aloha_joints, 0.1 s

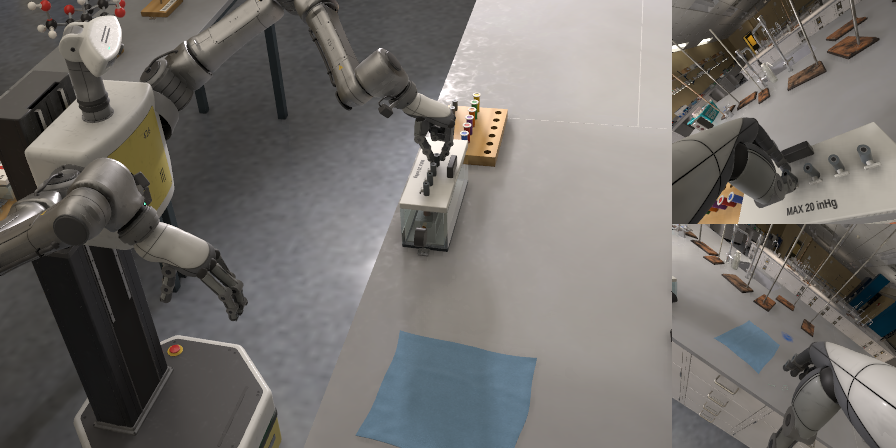R joints 99 107 -72 90 -76 79 -172, 519 -499 304, 0 0 -100, 100 0 0, 104, tips 9 -10 133, 25 112 135, 7 113 135, -11 113 131. L joints 117 53 -114 100 79 -59 91, 749 175 147, 1 0 -100, -96 -28 -1, 0, tips 17 -39 134, 18 -61 136, 7 -48 68, -11 -46 60. Torso joints 642. Base. Camera 1076 -1348 1184, -28 74 -61, 95 28 -9
[2.050, 0.932, -1.992, 1.744, 1.373, -1.026, 1.582, 0.00, 0.017, -0.039, 0.134, 0.018, -0.061, 0.136, 0.007, -0.048, 0.068, -0.011, -0.046, 0.060, 1.736, 1.864, -1.260, 1.568, -1.332, 1.383, -3.001, 1.00, 0.009, -0.010, 0.133, 0.025, 0.112, 0.135, 0.007, 0.113, 0.135, -0.011, 0.113, 0.131, 0.642, 0.000, 0.000, 0.000]

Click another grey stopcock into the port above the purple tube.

[2.046, 0.923, -2.016, 1.745, 1.368, -1.006, 1.594, 0.00, 0.021, -0.075, 0.116, 0.025, -0.022, 0.113, 0.007, -0.047, 0.068, -0.011, -0.046, 0.060, 1.736, 1.860, -1.260, 1.564, -1.333, 1.384, -3.001, 1.00, 0.009, -0.010, 0.133, 0.025, 0.112, 0.135, 0.007, 0.113, 0.135, -0.011, 0.113, 0.131, 0.642, 0.000, 0.000, 0.000]
